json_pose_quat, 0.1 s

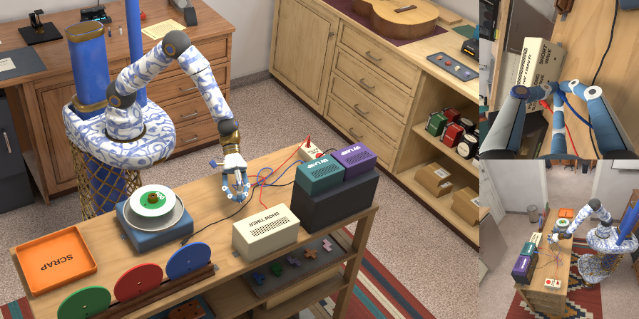R 613 86 94, 70 -38 -60, -53 29 -80, 6, tips 0 -11 144, 9 4 145, -10 5 145. Base. Camera 1575 -841 1385, -55 53 -64, 66 75 5
{"arm": {"position": [0.613, 0.086, 0.094], "rotation": [0.229, -0.455, 0.771, -0.383], "gripper": 0.006, "thumb": [0.000, -0.011, 0.144], "index": [0.009, 0.004, 0.145], "middle": [-0.010, 0.005, 0.145]}, "base": [0.000, 0.000, 0.000]}

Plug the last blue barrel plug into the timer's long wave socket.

{"arm": {"position": [0.626, 0.106, 0.076], "rotation": [0.285, -0.520, 0.710, -0.381], "gripper": 0.032, "thumb": [0.000, 0.013, 0.128], "index": [-0.026, -0.014, 0.112], "middle": [0.025, -0.014, 0.113]}}
